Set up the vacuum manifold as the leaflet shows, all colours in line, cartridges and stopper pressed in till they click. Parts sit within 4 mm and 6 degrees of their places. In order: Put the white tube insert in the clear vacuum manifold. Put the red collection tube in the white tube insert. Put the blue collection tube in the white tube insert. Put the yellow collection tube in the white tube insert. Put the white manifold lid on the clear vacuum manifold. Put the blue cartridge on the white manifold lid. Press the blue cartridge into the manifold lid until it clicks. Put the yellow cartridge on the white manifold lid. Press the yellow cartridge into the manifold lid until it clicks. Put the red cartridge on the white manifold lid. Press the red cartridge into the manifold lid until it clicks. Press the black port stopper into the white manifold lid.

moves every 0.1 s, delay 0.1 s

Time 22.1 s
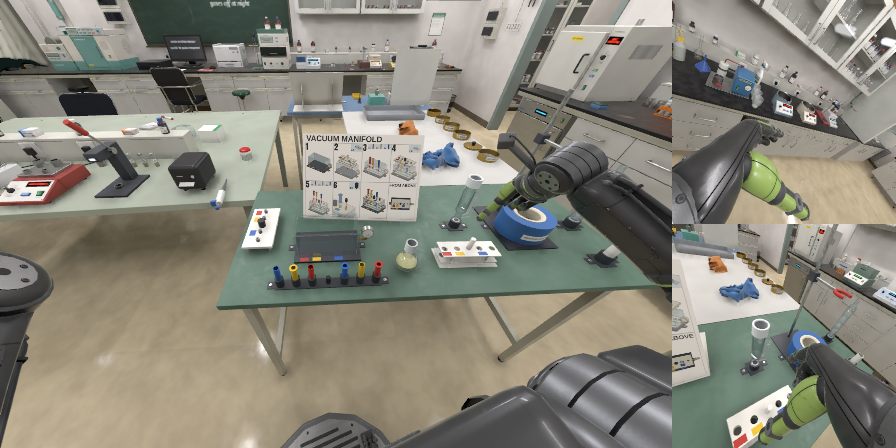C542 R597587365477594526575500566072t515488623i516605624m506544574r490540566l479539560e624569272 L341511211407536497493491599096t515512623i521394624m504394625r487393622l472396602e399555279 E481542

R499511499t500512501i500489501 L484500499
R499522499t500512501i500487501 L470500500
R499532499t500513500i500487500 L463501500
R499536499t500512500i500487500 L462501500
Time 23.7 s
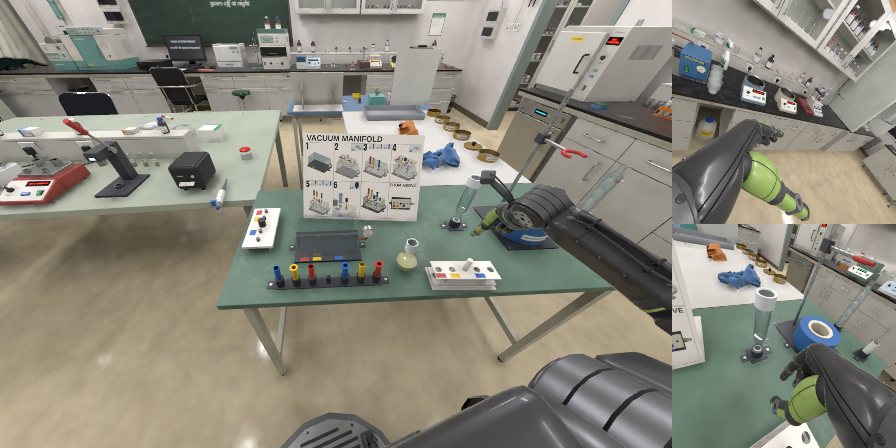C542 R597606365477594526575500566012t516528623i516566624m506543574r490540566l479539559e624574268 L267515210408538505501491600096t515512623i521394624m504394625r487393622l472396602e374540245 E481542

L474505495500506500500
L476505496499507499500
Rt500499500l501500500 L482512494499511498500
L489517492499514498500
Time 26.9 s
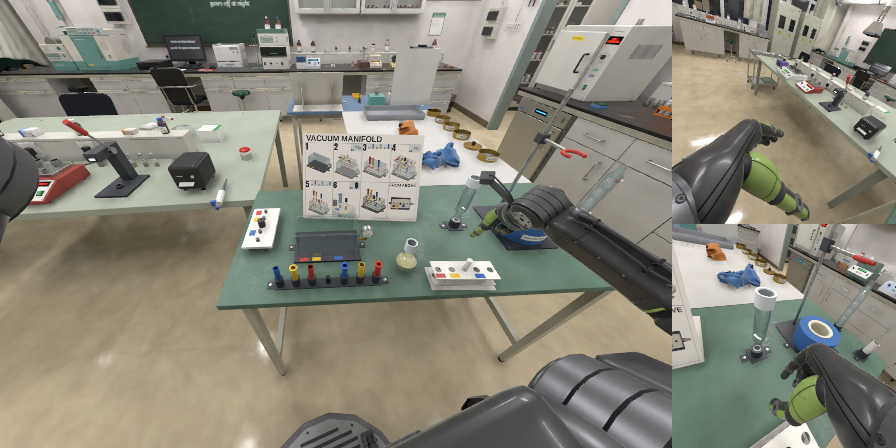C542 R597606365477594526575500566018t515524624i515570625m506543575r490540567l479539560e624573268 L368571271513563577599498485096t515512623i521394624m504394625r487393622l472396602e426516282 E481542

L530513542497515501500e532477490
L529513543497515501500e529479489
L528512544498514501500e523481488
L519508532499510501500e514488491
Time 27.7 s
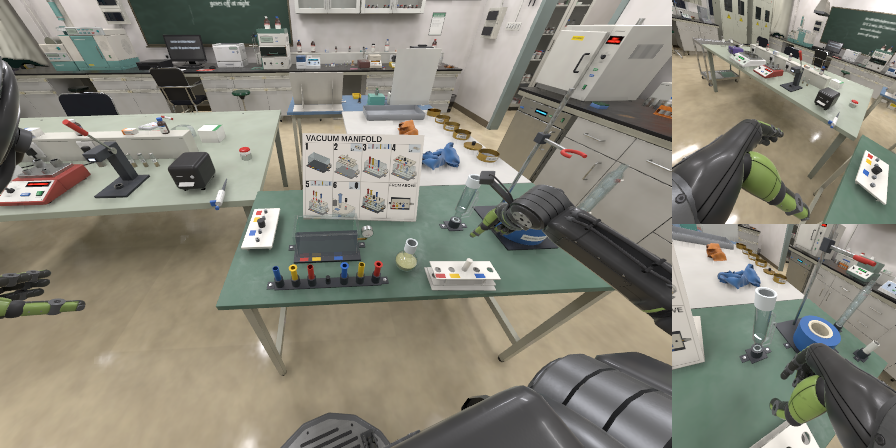C542 R597606365477594526575500566018t515524624i515570625m506543575r490540567l479539560e624574268 L386579296533566567590499457096t515512623i521394624m504394625r487393622l472396602e443503276 E481542

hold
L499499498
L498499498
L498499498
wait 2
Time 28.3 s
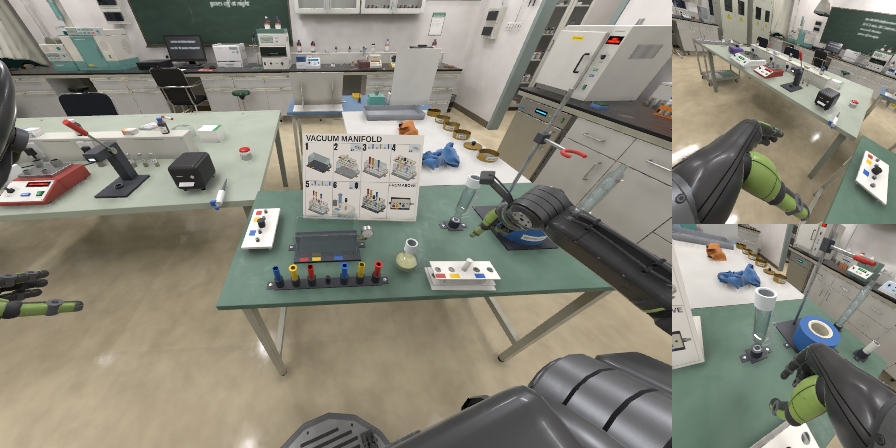C542 R597606365477594526575500566018t515524624i515570625m506543575r490540567l479539560e624574268 L386578296533566567590499457096t515512623i521394624m504394625r487393622l472396602e443503276 E481542

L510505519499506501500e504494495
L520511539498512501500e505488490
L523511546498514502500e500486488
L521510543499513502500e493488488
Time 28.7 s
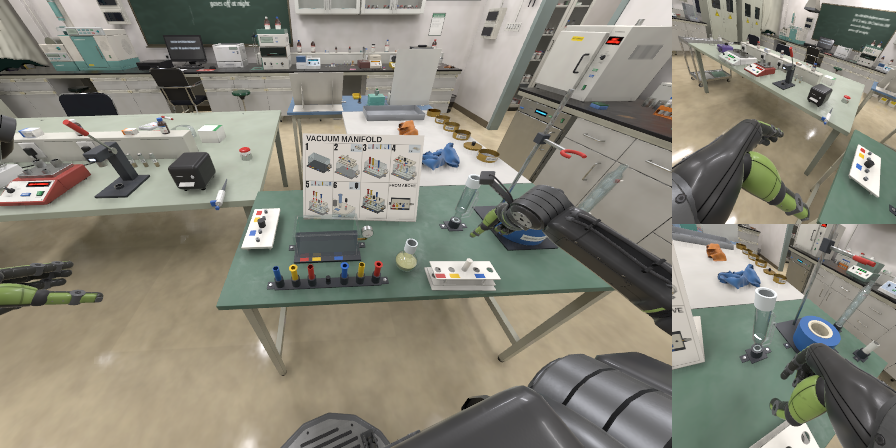C542 R597606365477594526575500566018t515524624i515570625m506543575r490540567l479539560e624574268 L390581304538568563586499449096t515512623i521394624m504394625r487393622l472396602e444501274 E481542

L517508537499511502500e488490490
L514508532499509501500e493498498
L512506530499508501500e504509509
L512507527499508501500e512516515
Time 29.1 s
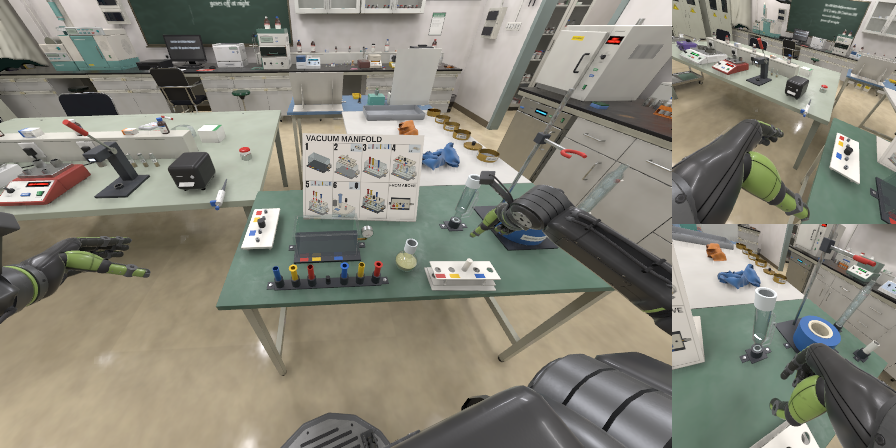C542 R597606365477594526575500566018t515524624i515570625m506543575r490540567l479539560e624574268 L398585320546570555576500435096t515512623i521394624m504394625r487393622l472396602e440497270 E481542

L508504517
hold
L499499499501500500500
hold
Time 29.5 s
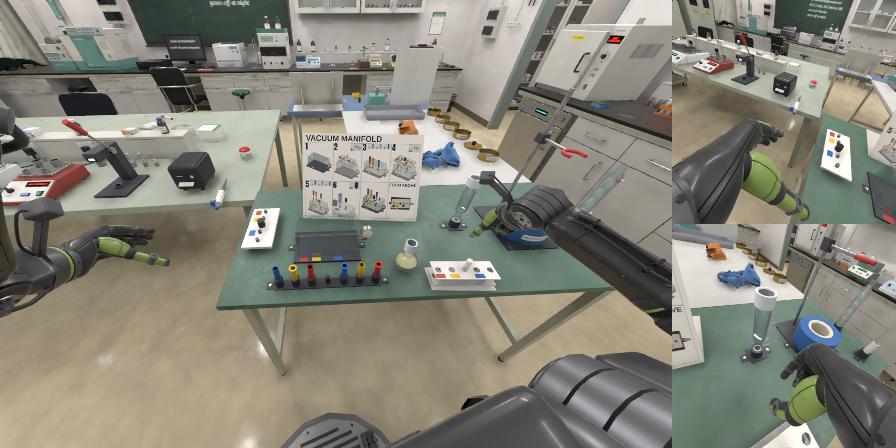C542 R597607364477594525575500566018t515524624i515570625m506543575r490540567l479539560e624573267 L401587328549571550571500430096t515512623i521394624m504394625r487393622l472396602e443501274 E481542

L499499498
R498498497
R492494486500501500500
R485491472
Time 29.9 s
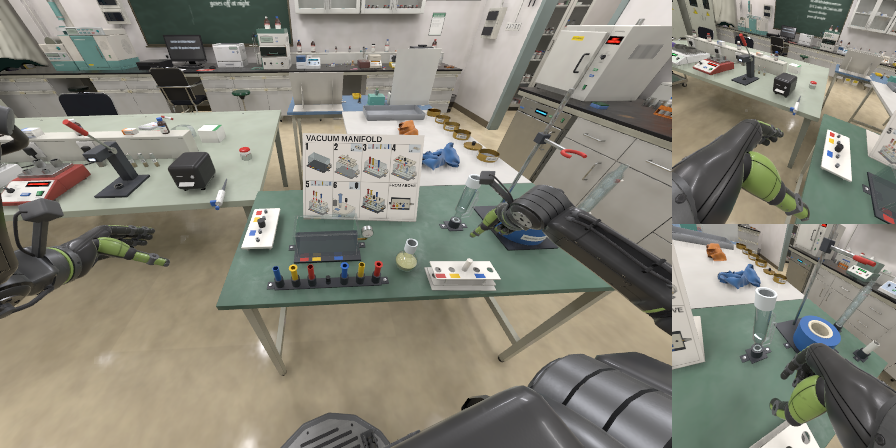C542 R596606364477594526575500566018t515524624i515570625m506543575r490540567l479539560e624574268 L401587328550571551571500430096t515512623i521394624m504394625r487393622l472396602e443501274 E481542

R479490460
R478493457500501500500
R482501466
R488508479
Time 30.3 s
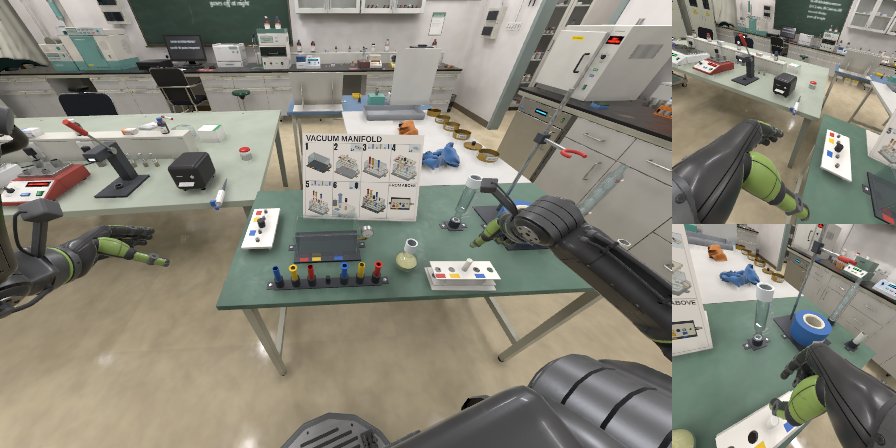C542 R589603350478594526576500565019t515524624i515570625m506543575r490540567l479539560e623581260 L401587328550571551571500430096t515512623i521394624m504394625r487393622l472396602e443501275 E481542

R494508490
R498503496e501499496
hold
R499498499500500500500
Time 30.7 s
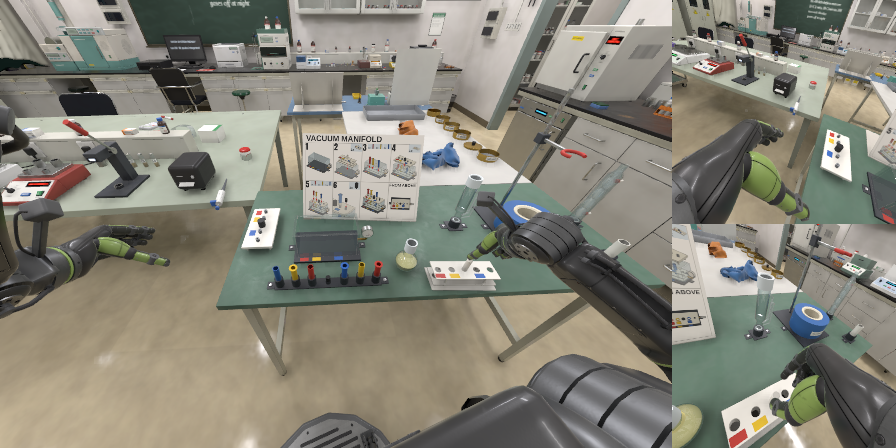C542 R586606344478594526576500565019t515523624i515570625m506543575r490540567l479539560e622583256 L402587328549571551571500430096t515512623i521394624m504394625r487393622l472396602e443501275 E481542

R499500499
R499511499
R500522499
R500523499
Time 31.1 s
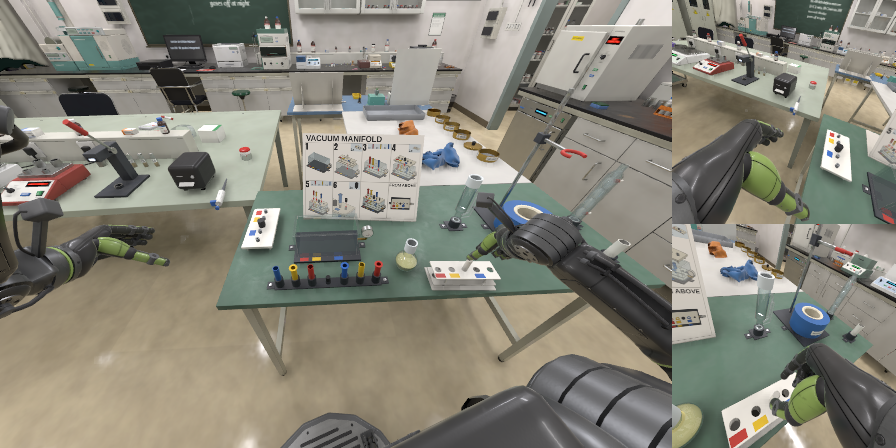C542 R586608344478594526576500565019t515523624i515570625m506543575r490540567l479539560e622583256 L401587328549571551571500430096t515512623i521394624m504394625r487393622l472396602e443501275 E481542

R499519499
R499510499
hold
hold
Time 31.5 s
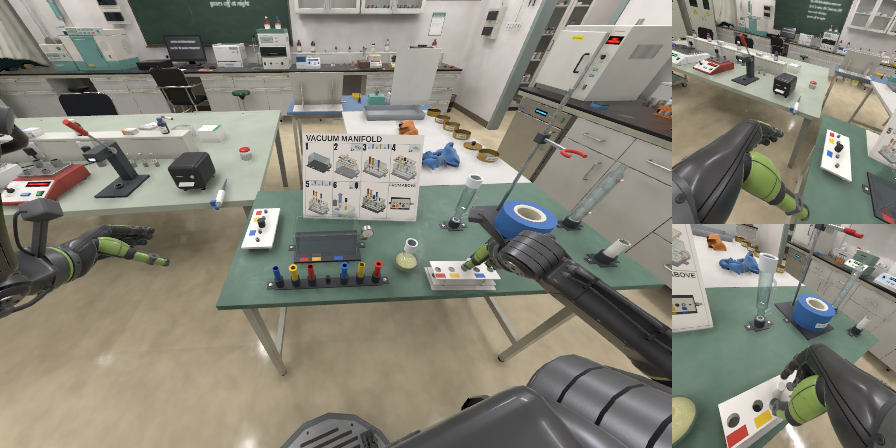C542 R586616344478594526576500565019t515523624i515570625m506543575r490540567l479539560e621586253 L401587328549571551571500430096t515512623i521394624m504394625r487393622l472396602e443501275 E481542

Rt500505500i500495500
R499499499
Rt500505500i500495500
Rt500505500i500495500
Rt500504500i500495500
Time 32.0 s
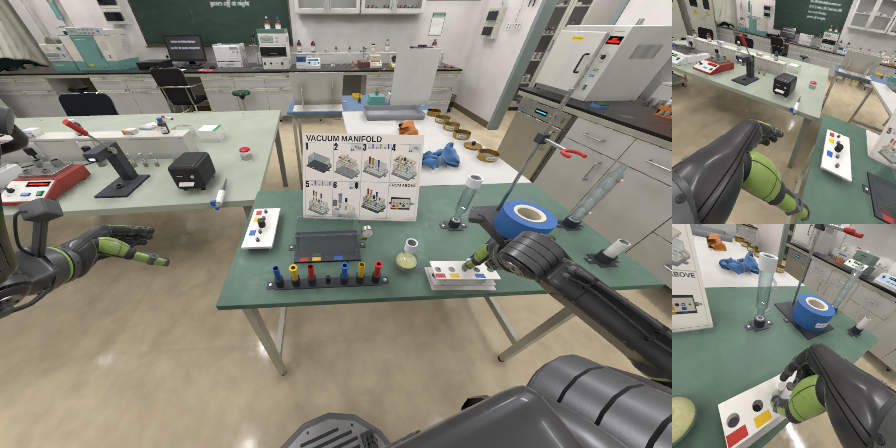C542 R586616344478594526576500565012t515528624i515566625m506543574r490540567l479539560e621586253 L401587328549571551571500430096t515512623i521394624m504394625r487393622l472396602e443501275 E481542

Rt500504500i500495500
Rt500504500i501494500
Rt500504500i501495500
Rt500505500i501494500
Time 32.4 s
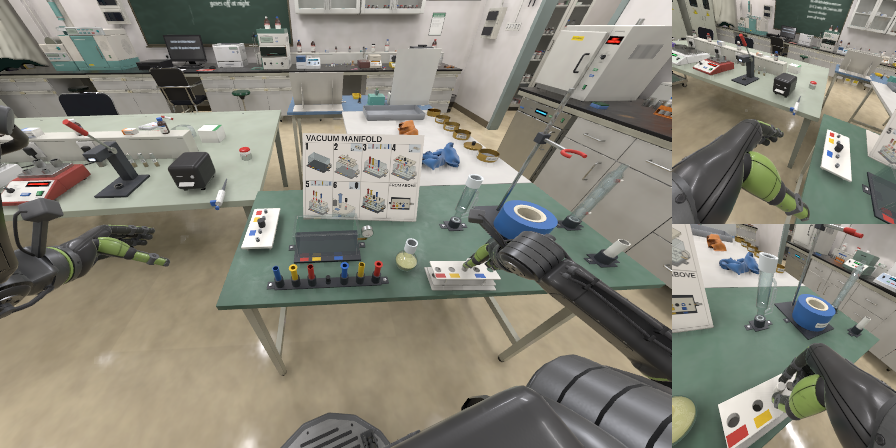C542 R586616344478594526576500565004t515533624i516560626m506543574r490540567l479539560e621586253 L401587328549571551571500430096t515512623i521394624m504394625r487393622l472396602e443501275 E481542

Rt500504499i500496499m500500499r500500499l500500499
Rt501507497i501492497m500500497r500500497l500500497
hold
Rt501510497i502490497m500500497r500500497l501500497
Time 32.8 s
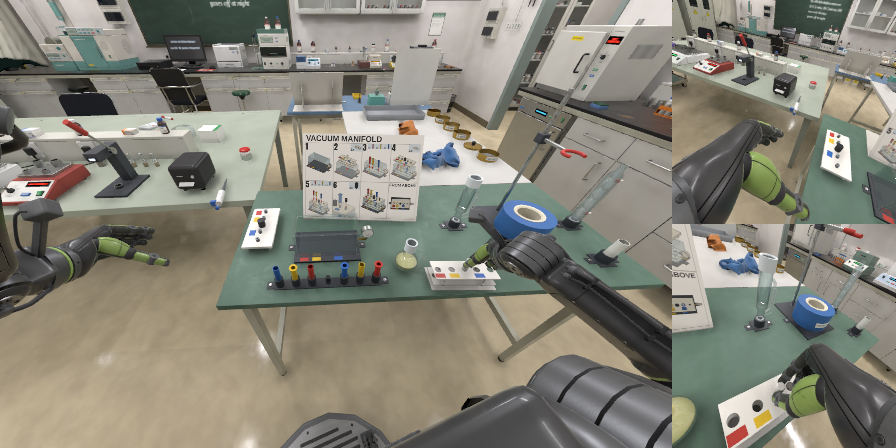C542 R586616344478594526576500565003t515533625i516559626m506544573r490540565l479539559e621586253 L401587328549571551571500430096t515512623i521394624m504394625r487393622l472396602e443501275 E481542

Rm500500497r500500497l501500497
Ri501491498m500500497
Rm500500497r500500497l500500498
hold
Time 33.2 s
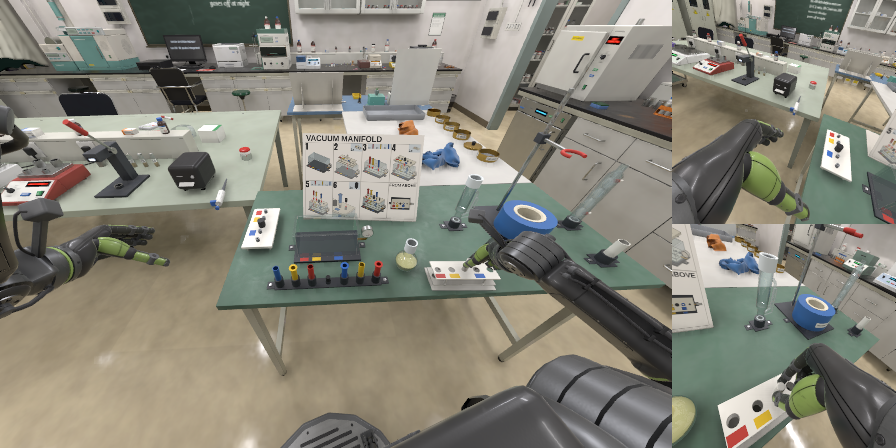C542 R586616344478594526576500565002t515534624i516558626m506544569r490540561l479539555e621586253 L401587328549571551571500430096t515512623i521394624m504394625r487393622l472396602e443501275 E481542

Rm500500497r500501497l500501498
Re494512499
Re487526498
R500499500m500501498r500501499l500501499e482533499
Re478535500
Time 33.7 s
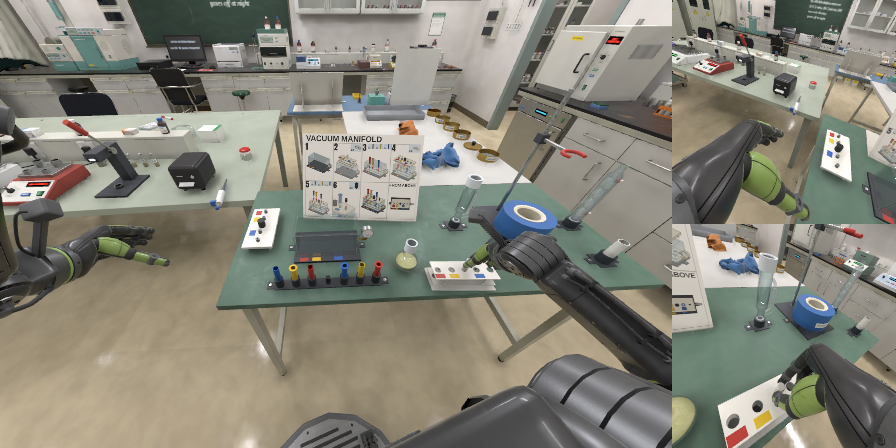C542 R586616344478594526576500565002t515534624i516558626m506544566r490541558l479540553e619591253 L401587328549571551571500430096t515512623i521394624m504394625r487393622l472396602e443501275 E481542

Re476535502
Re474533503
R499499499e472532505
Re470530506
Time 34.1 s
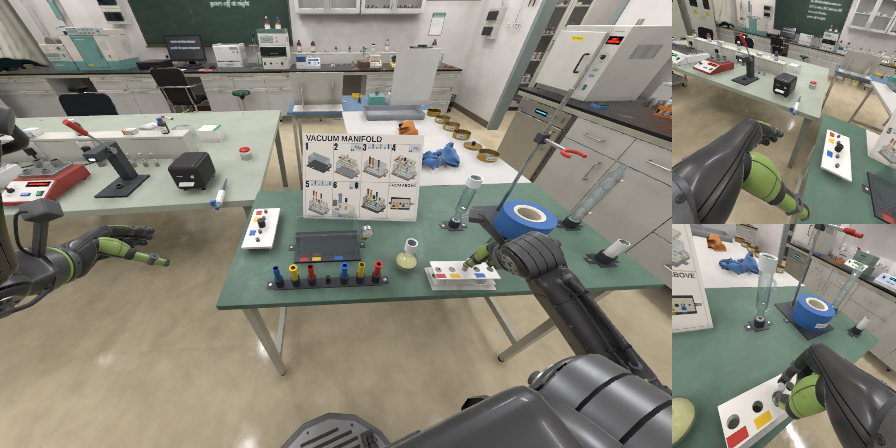C542 R587616344478594526576500565003t515534624i516558626m506545565r490541558l478541552e609605253 L402587328549571551571500430096t515512623i521394624m504394625r487393622l472396602e443501275 E481542

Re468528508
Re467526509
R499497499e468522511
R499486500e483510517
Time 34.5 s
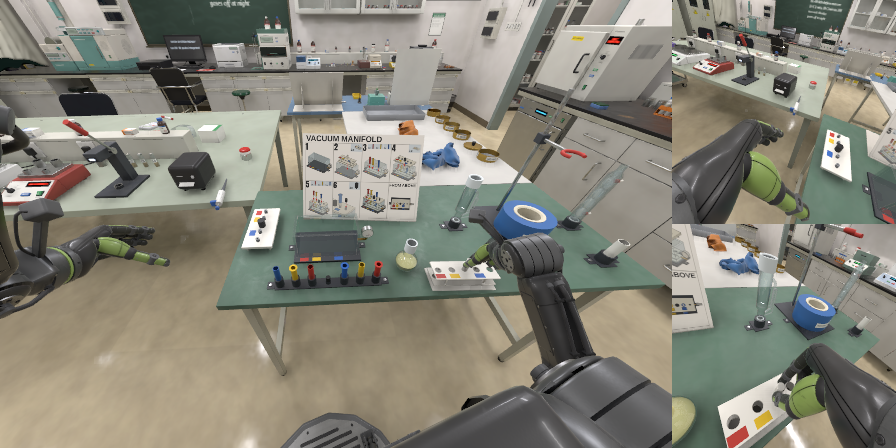C542 R587616344477594526576500565003t515534624i516558626m506545565r490541558l478541552e595618257 L402587328549571551571500430096t515512623i521394624m504394625r487393622l472396602e443501275 E481542

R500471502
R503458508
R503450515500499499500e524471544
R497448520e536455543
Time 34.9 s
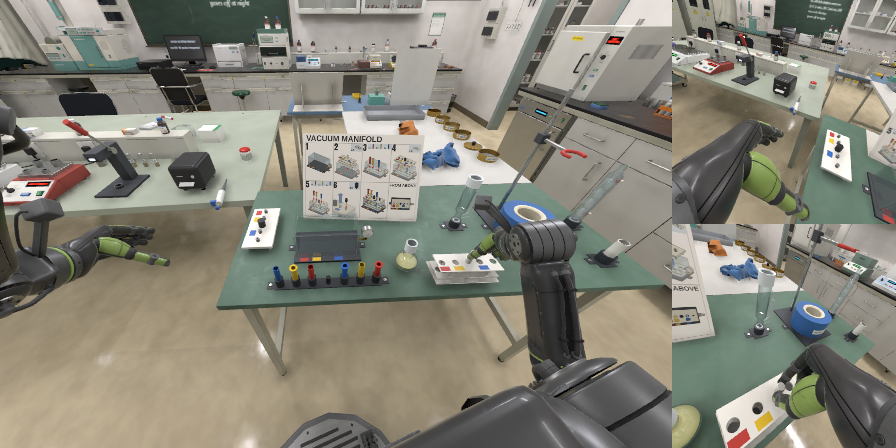C542 R587606346478594526576500565003t515534624i516558626m506545565r490541558l478541552e593617267 L402587328549571551571500430096t515512623i521394624m504394625r487393622l472396602e443501275 E481542

R489448523500499499500e541443538
R478453523e537435535
R468458522501499499500e529431532
R463470519e512445531
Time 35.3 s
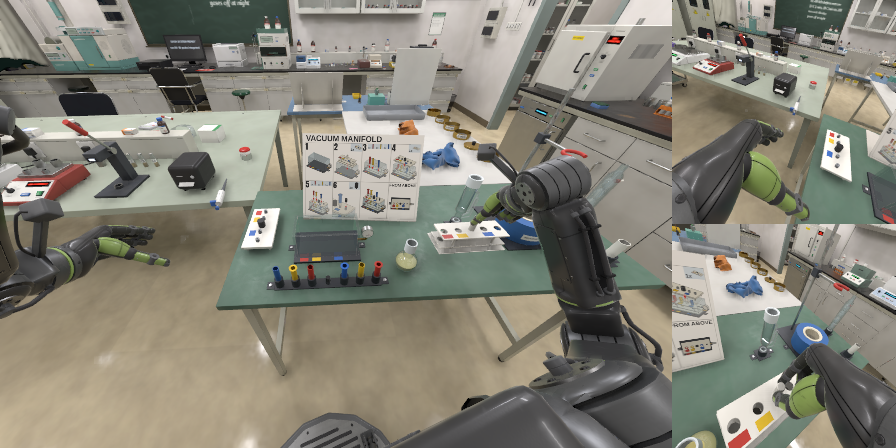C542 R582585356479594526575499566003t515534624i516558626m506545565r490541558l478541552e608594285 L401587328549571551571500430096t515512623i521394624m504394625r487393622l472396602e443501274 E481542

R461480516500500500500e495465533
R458486515500499500500e488473533
R456490514e487472530
R456493512501499500500e484472528
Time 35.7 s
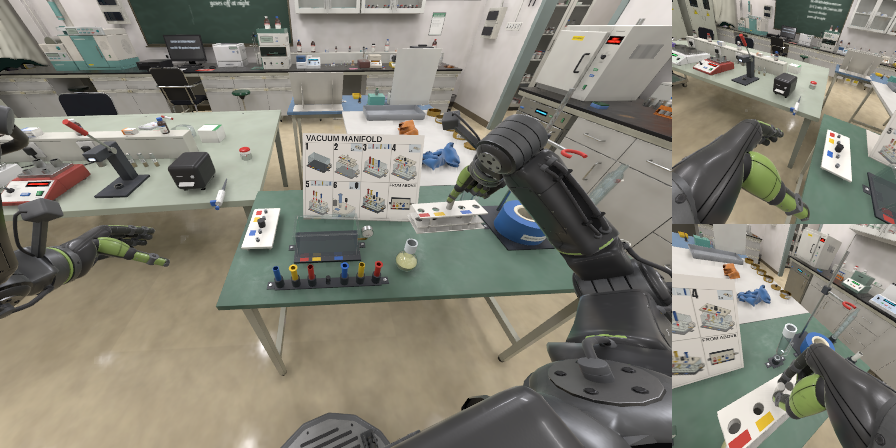C542 R566576363481595525575498566003t515534624i516558626m506545565r490541558l478541552e608575299 L401587328549571551571500430096t515512623i521394624m504394625r487393622l472396602e443501274 E481542

R451496511501499500500e481473528
R446499511e473474531
R442502510501499499500e466479532
R442505509e462483530
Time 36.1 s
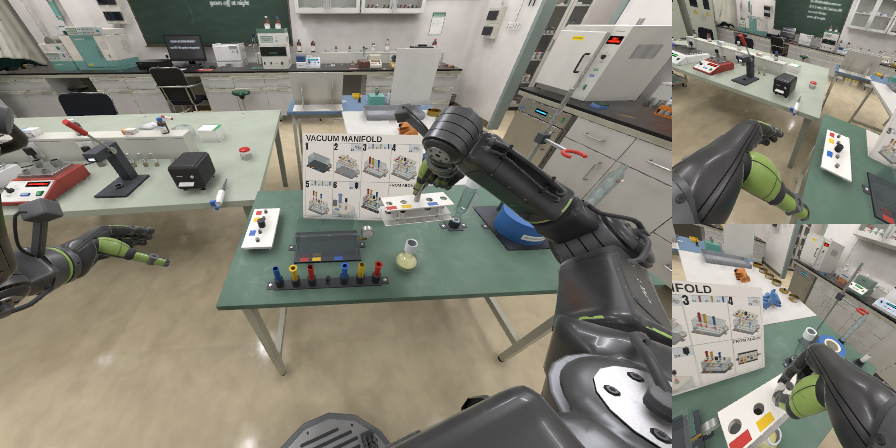C542 R546575368481595526574497567003t515534624i516558626m506545565r490541558l478541552e599564312 L402587328549571551571500430096t515512623i521394624m504394625r487393622l472396602e443501274 E481542

R443507508501499499500e459486527
R444509507e457490524
R444510506500499499500t503509498r499501499e455493521
R444512505e454487518
